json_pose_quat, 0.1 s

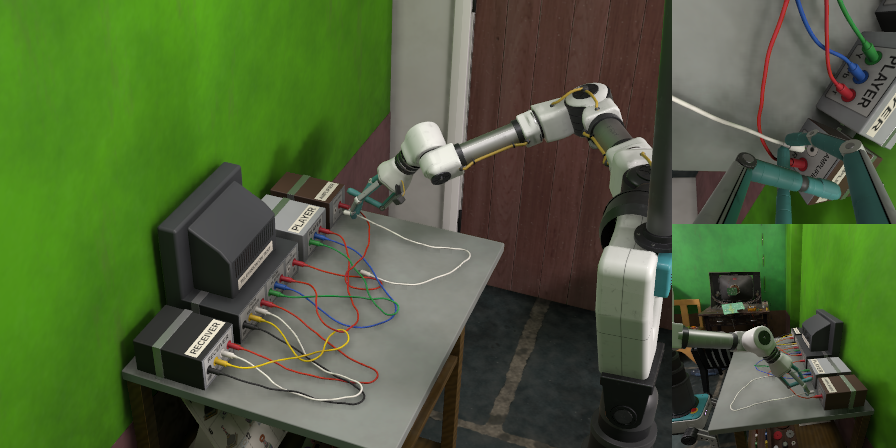R 734 -443 43, 57 0 -82, 82 0 57, 34, tips 0 53 154, 8 4 200, -8 4 200. Base. Camera -83 1517 1454, 34 -76 -56, -92 -40 -1
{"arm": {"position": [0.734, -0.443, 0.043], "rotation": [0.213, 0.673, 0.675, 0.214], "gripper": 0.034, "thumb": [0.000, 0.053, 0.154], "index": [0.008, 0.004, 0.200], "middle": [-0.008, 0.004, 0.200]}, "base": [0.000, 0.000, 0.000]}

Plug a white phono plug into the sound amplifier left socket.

{"arm": {"position": [0.744, -0.443, 0.045], "rotation": [0.196, 0.675, 0.683, 0.198], "gripper": 0.019, "index": [-0.004, 0.002, 0.196], "middle": [0.004, 0.002, 0.196]}}
